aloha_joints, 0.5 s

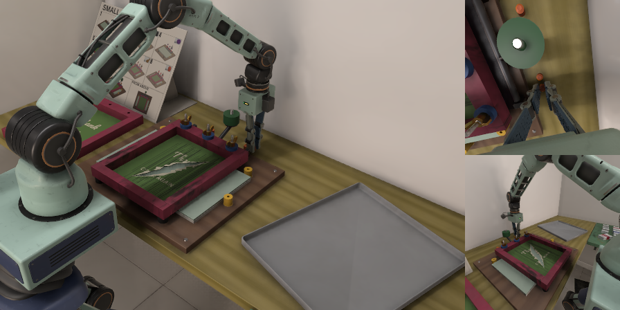R joints 2 52 -9 76 9 53 -103, 626 -84 833, 0 0 -100, 100 -1 0, 14. Torso joints 324. Base. Camera -386 -770 1621, 66 50 -56, 62 -79 3
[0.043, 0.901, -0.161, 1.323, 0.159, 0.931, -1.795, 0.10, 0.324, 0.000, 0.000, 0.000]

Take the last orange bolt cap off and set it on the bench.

[0.043, 0.913, -0.159, 1.329, 0.161, 0.909, -1.796, 0.05, 0.324, 0.000, 0.000, 0.000]
